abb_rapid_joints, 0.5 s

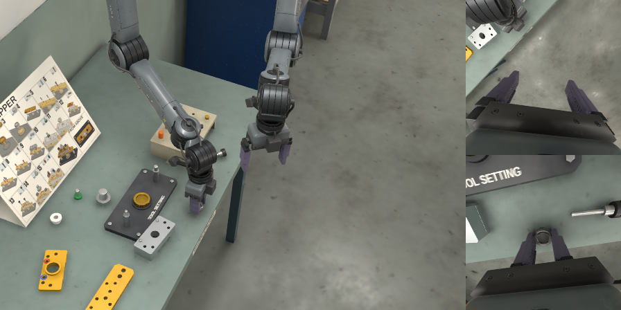R joints -1 -1 -23 74 4 -73 -32, 371 -98 19, 0 0 -100, -77 63 0, 33. L joints 20 -8 -27 90 6 -112 22, 490 28 294, 0 0 -100, 0 100 0, 94. Torso joints 711. Base. Camera 1497 -491 1461, -64 28 -72, 31 95 8
T_ROB_R: MoveAbsJ [-1.3,-1.0,-22.9,73.6,3.9,-72.7,-31.5], vmax, fine, tool0;
T_ROB_R: g_MoveTo 33.3;
T_ROB_L: MoveAbsJ [19.9,-7.8,-26.7,90.2,6.0,-111.5,22.1], vmax, fine, tool0;
T_ROB_L: g_MoveTo 94.0;
Set_torso [711.2];
Set_base [0.0,0.0,0.0];

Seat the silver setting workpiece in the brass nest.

T_ROB_R: MoveAbsJ [-2.2,-0.5,-23.2,77.4,4.0,-75.5,-31.4], vmax, fine, tool0;
T_ROB_R: g_MoveTo 0.0;
Set_base [0.1,0.0,0.0];
